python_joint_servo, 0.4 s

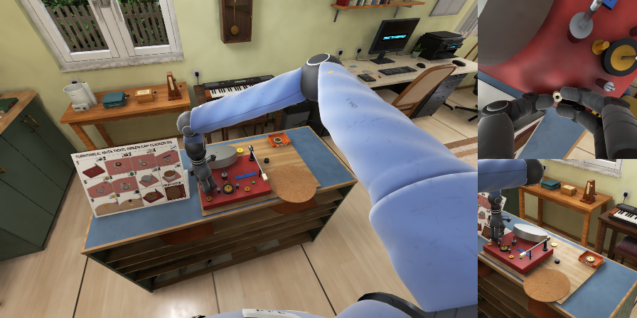R joints 90 10 -113 96 -67 -3 -40, 698 88 922, 1 0 -100, -82 -57 0, 5, tips 0 -17 158, 15 14 160, -15 9 159. Torso joints 858. Base. Head -7 46. Camera 139 -12 1674, 69 -8 -72, -12 -99 0
arm.servo_j([1.573, 0.172, -1.971, 1.667, -1.178, -0.046, -0.690])
arm.gripper.move(0.005)
arm.move_thumb(0.000, -0.017, 0.158)
arm.move_index(0.015, 0.014, 0.160)
arm.move_middle(-0.015, 0.009, 0.159)
torso.move(0.858)
base.move(0.000, 0.000, 0.000)
head.move(-0.118, 0.799)

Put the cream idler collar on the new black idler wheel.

arm.servo_j([1.648, 0.269, -1.929, 1.807, -1.230, -0.016, -0.654])
arm.gripper.move(0.002)
arm.move_thumb(0.000, -0.015, 0.157)
arm.move_index(0.015, 0.011, 0.159)
